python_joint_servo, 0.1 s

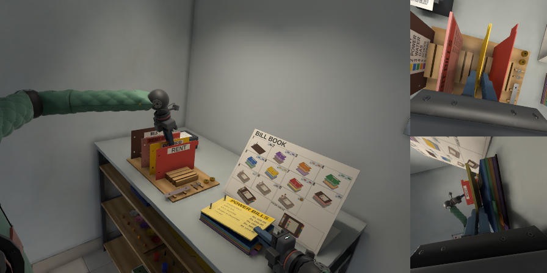R joints 63 58 -85 108 -5 28 -20, 737 -126 55, 21 97 -9, 0 -9 -100, 4. L joints 77 66 -73 108 -104 81 39, 789 418 150, 32 -4 -95, -5 -100 3, 14. Torso joints 570. Base. Camera 139 -436 605, 67 65 -36, 72 -68 10
right.servo_j([1.104, 1.016, -1.485, 1.877, -0.090, 0.489, -0.341])
right.gripper.move(0.004)
left.servo_j([1.347, 1.158, -1.265, 1.893, -1.810, 1.418, 0.677])
left.gripper.move(0.014)
torso.move(0.570)
base.move(0.000, 0.000, 0.000)

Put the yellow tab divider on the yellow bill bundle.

right.servo_j([1.103, 1.017, -1.483, 1.876, -0.088, 0.491, -0.342])
right.gripper.move(0.019)
left.servo_j([1.347, 1.158, -1.265, 1.892, -1.809, 1.418, 0.677])
left.gripper.move(0.000)
